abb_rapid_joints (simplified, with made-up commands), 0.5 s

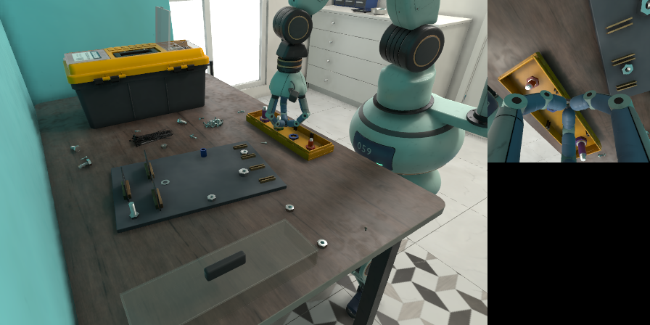R joints 15 6 131 5 32 43, 313 -90 80, 0 -1 -100, 48 -88 1, 8, tips 0 -13 132, 10 5 132, -10 6 132. Torso joints 161. Base. Camera 835 505 453, -46 -71 -53, -83 55 -1
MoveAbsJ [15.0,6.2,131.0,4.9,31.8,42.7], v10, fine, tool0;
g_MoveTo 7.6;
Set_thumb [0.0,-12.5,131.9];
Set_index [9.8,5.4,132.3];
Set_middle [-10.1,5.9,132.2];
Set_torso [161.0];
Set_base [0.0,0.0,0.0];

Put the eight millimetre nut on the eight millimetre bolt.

MoveAbsJ [10.6,2.4,143.3,5.1,23.4,31.3], v150, fine, tool0;
g_MoveTo 0.0;
Set_thumb [0.0,-9.4,129.7];
Set_index [5.5,3.0,129.6];
Set_middle [-6.1,1.9,129.2];
Set_base [-0.1,0.0,0.0];
